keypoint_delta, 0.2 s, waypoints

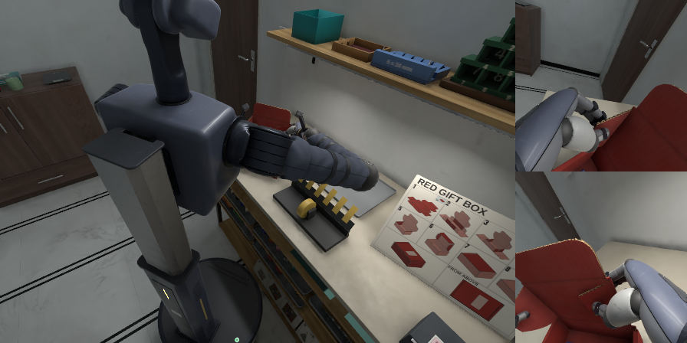R 134 645 1001, -74 53 42, 49 0 87, 2, tips 13 37 123, 23 54 125, 7 54 124, -11 43 56, -22 42 51. L -34 642 1038, 58 56 59, 72 0 -70, 0, tips 14 -41 123, 22 -54 125, 6 -52 125, -10 -43 56, -22 -42 50. Base. Camera 807, 2 67 74, 100 -2 0

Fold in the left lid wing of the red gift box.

R496502501501500503496500495t503529487i497484492m498484490r500500500l500500500 L521499491487502513484503510t506470484i499516493m499522486r500500500l500500500
